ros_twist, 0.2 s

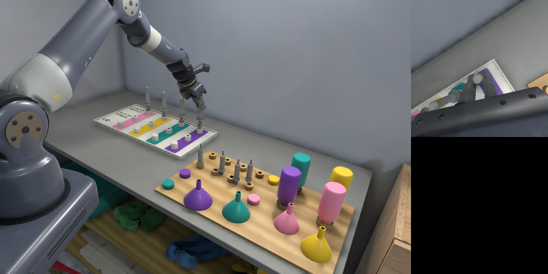R 714 -240 896, 39 -33 -86, -64 -76 0, 17. Base. Camera -334 -432 1326, 87 14 -47, 18 -98 4

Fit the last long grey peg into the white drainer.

twist: {linear: {x: 0.000, y: 0.003, z: -0.056}, angular: {x: 0.00, y: 0.00, z: 0.00}}
gripper: {position: 0.000}
cmd_vel: {linear: {x: 0.000, y: 0.000}, angular: {z: 0.00}}
